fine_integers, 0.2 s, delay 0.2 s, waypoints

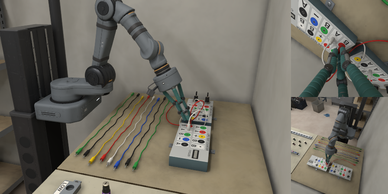R 606 -35 899, 51 -6 -86, -85 12 -52, 8. Base. Camera 670 -971 1340, -23 90 -36, 97 25 1
60566,-3541,89944,-17857,20539,-5630,822,0,0,0

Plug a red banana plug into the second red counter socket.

60504,-3481,88572,-17893,20605,-5517,0,2,-28,1
